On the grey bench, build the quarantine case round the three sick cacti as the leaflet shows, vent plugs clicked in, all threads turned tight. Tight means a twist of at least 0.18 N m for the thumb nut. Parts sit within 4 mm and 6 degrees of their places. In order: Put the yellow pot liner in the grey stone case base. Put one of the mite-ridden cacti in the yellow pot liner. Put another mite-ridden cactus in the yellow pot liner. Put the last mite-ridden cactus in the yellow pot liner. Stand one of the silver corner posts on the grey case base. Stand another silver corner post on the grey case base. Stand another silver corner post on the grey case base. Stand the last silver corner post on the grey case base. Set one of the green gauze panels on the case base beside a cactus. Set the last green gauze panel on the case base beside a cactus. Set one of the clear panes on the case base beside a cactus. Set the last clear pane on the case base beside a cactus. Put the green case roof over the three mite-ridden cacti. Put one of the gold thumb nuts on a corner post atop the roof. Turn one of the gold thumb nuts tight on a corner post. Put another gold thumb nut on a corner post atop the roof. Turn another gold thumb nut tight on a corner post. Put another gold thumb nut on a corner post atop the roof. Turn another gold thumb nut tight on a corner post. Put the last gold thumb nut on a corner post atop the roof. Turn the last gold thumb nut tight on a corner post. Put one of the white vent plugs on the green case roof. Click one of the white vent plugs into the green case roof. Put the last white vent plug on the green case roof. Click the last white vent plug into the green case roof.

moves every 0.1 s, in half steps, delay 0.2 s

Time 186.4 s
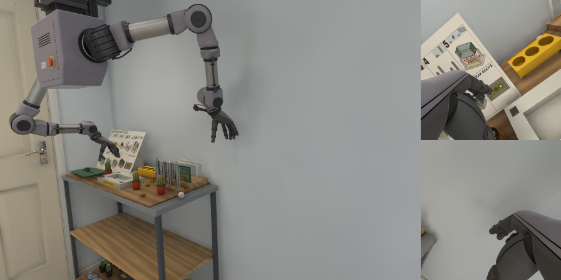C508 R510541558500600500565500576096t515488623i526605624m505606625r484606622l460602603e491425497 L344575641500600500435500424096t515512623i526395624m505394625r484394622l460398603e278515560

hold
L508500510t500497501i500503501m500504500r500504500l501503501
L522500524t500496501i500505501m500505500r500505500l501503502
L534500536t500495501m500505500r500505500
L536500540t500496501i500505500m500505500r500505500
L532498540t500497500i500501500m500501500r500505500l500501501
L528498532t500489502i500505501m500503500l501504502
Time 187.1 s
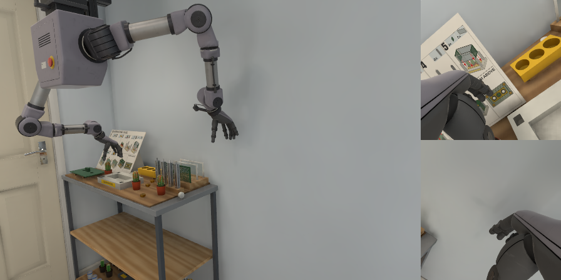C508 R510541558500600500565500576096t515488623i526605624m505606625r484606622l460602603e491425497 L349575646500600500435500424093t515507624i525400626m505399625r484399622l461401605e283518563

L518500520t500499500i500501500r500501500l500501500
L508500508t500497500i500502500m500501500l500501501
Lt500489501i500506501m500504500l500501500
Lt500502499i500500499m500501500
Lt500504499i500499499l500499500
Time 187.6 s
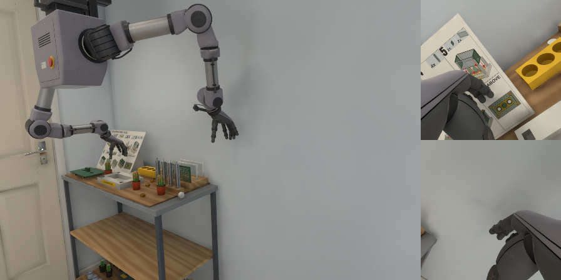C508 R510541558500600500565500576096t515488623i526605624m505606625r484606622l460602603e491425497 L354575652500600500435500424084t515502625i525403626m505402625r485403622l462404606e290521569

Lt500507499l500499500 B499497500
B497488500
B493476500
B490465500
L502502496 B487455499
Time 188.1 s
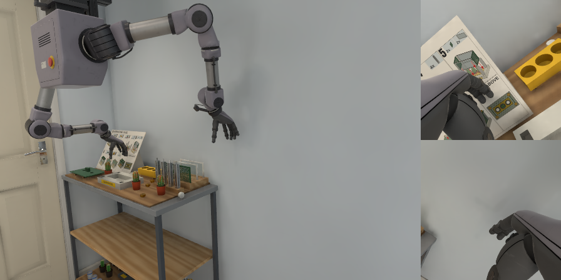C508 R512541556500600500565500576096t515488623i526605624m505606625r484606622l460602603e492425496 L355575650500600500435500424085t515503625i525403625m505403625r485403622l462404606e291521567

B485447499
B483441500
B482438500
B481435500
B482437499
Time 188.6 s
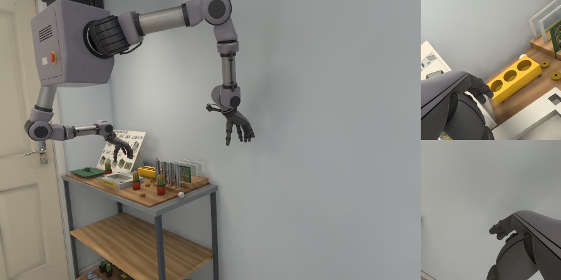C508 R527541532500600500565500576096t515488623i526605624m505606625r484606622l460602603e506425474 L371575626500600500435500424085t515503625i525403625m505403625r485403622l462404606e305521546

B483441499
B485448500
B487456500
B490465500
B493477500
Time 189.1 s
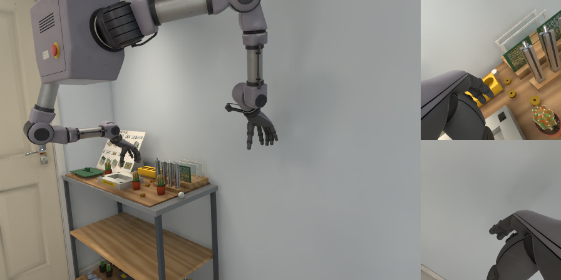C508 R545541505500600500566500576096t515488623i526605624m505606625r484606622l460602603e524425446 L389575599500600500435500424085t515503625i525403625m505403625r485403622l462404606e323521518

B497488500
hold
hold
hold
hold
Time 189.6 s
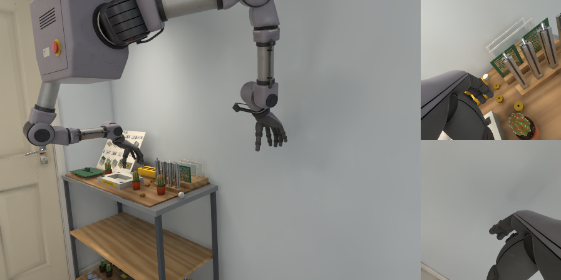C508 R550541497500600500566500575096t515488623i526605624m505606625r484606622l460602603e530425436 L394575592500600500434500424085t515503625i525403625m505403625r485403622l462404606e330521508

hold
L504504530
L508508564
L511510592
L513512600
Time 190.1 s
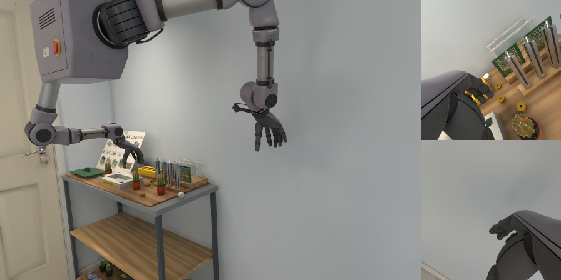C508 R549541497500600500566500575096t515488623i526605624m505606625r484606622l460602603e530425436 L394576596500600500434500424085t515503625i525403625m505403625r485403622l462404606e330522511

L513514602
L513512604
L511512600
L511512598
L509510580
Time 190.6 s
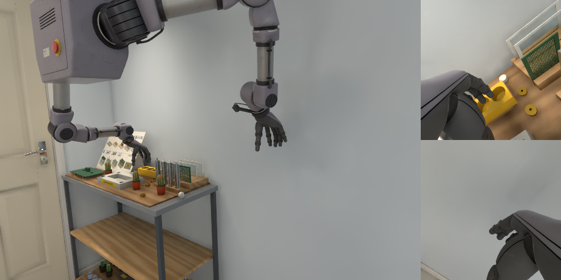C508 R549541497500600500566500575096t515488623i526605624m505606625r484606622l460602603e530425436 L398580622500600500434500424085t515503625i525403625m505403625r485403622l462404606e339522533

L510506560
L506504532
L502502510
hold
hold
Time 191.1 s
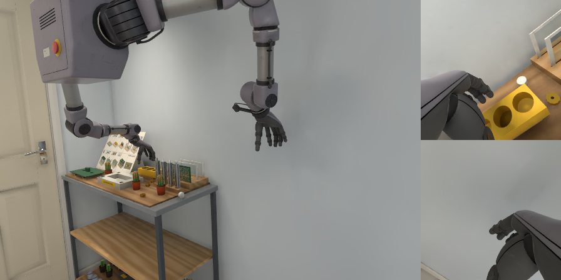C508 R550541497500600500566500575096t515488623i526605624m505606625r484606622l460602603e530425436 L400581639500600500435500424085t515503625i525403625m505403625r485403622l462404606e350519548

L510520512
L520542524
L524548526
L518542520
L508538510
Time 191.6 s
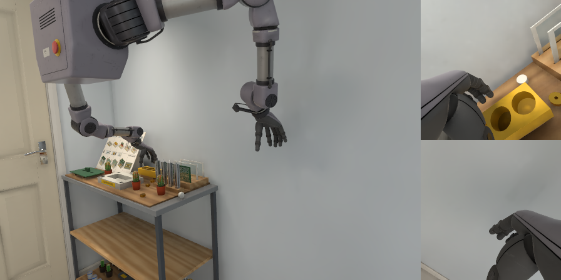C508 R550541497500600500566500575096t515488623i526605624m505606625r484606622l460602603e530425436 L402587642500600500435500424085t515503625i525403625m505403625r485403622l462404606e355518551

L504534504
L502522500
L500508500
hold
Li500504500m500502500r500502500l500501501
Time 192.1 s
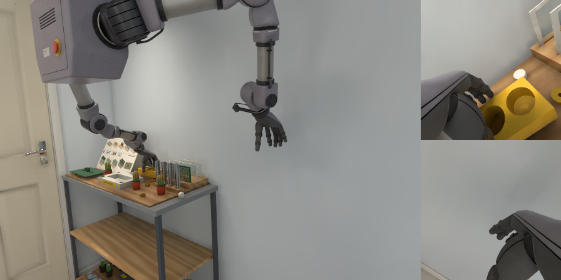C508 R550541497500600500566500575096t515488623i526605624m505606625r484606622l460602603e530425436 L404596644500600500435500424085t515503625i525403625m505403625r485403622l462404606e364516556

Lt500496499i499507500m500505500r500505500l501504502
Lt500493499m500509500r501508500l501507503
Lt500490499i499507500m500505500r501510500l502508502
Lt500495500i499505500m500505500r500505500l501503501
Li500502500m500501500r500504500l501502500
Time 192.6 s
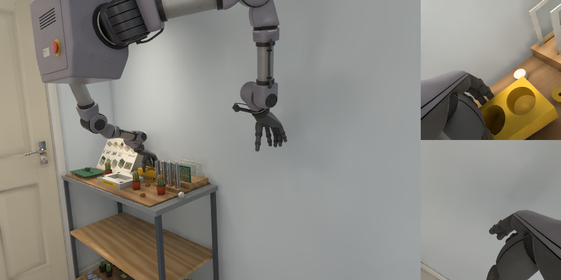C508 R550541497500600500566500575096t515488623i526605624m505606625r484606622l460602603e530425436 L404595644500600500435500424073t515498624i524410625m505409625r485409622l463409608e364516556

Lt500493501i500504501m500502500r500501500l500502499
Lt500484500i499507501m500503500r500502500
Lt501476498i499511500m500505499r500503500
Lt501476498i499512500m500506500
L500498500i499513499m500506499r500504500
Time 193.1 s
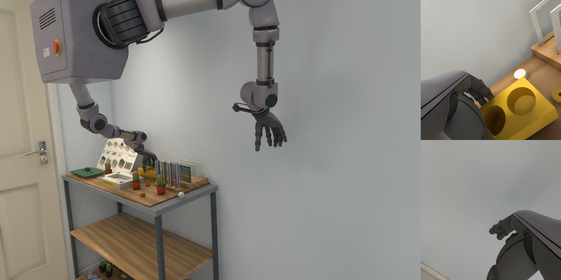C508 R550541497500600500566500575096t515488623i526605624m505606625r484606622l460602603e530425436 L404595644500600500435500424066t515493625i524413626m505412625r486412622l464417610e364516556

L500486500t501479498i499512499
L500474500t501481498i499511499m500505499
L500470502t501482499i499510500m500504500r500503500
L500472500t501484499i499509500
L500482500t501486499i499508500m500503500
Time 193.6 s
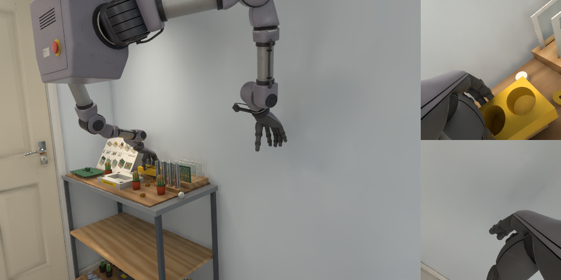C508 R549541497500600500566500575096t515488623i526605624m505606625r484606622l460602603e530425436 L404592644500600500435500424065t515493624i524413625m505412625r486412622l464417609e362517555

hold
Lt501487500i499508500
hold
Li500507500m500503500
Lt501485499i499508500
L500498502t501482499i499509500m500504500
Lt501481499i499510500
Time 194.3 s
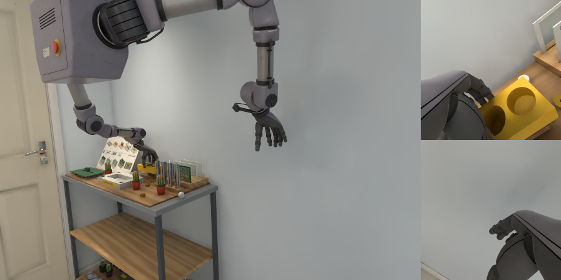C508 R550541497500600500566500575096t515488623i526605624m505606625r484606622l460602603e530425436 L404589644500600500435500424066t515493625i524413625m505412625r486412622l464417609e360517554

L500500502
Lt501482499
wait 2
L482494482
L462488464
L442488448
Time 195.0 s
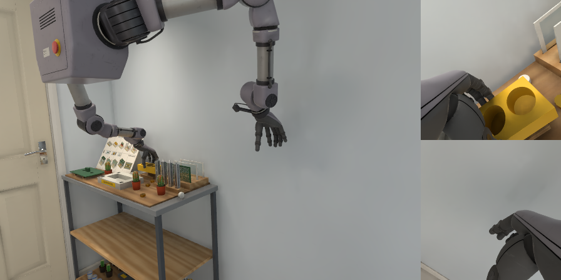C508 R550541497500600500566500575096t515488623i526605624m505606625r484606622l460602603e530425436 L404589644500600500435500424065t515493625i524413625m505412625r486412622l464417609e361517554

L438486444
L432488442
L426492442
L422494443
L422498449
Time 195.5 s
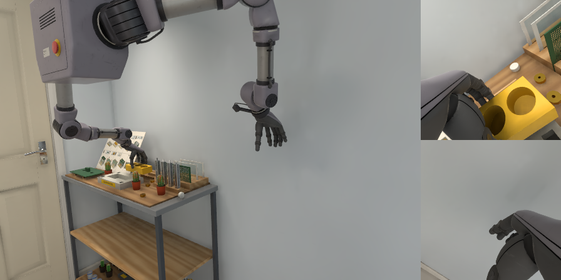C508 R550541497500600500566500575096t515488623i526605624m505606625r484606622l460602603e530425436 L388586630500600500435500424065t515493625i524413625m505412625r486412622l464417609e340519542

L424500456
L430502466498502500500
L446508488
L464510510
L484508512
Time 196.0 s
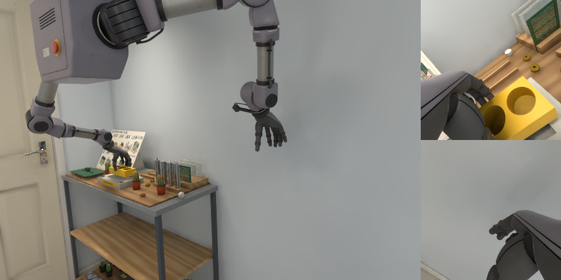C508 R549541497500600500566500575096t515488623i526605624m505606625r484606622l460602603e530425436 L369586618500600500434500425065t515493625i524413625m505412625r486412622l464417609e315511534

L496502506
hold
hold
L500504502492498502500
L502508504484498504500
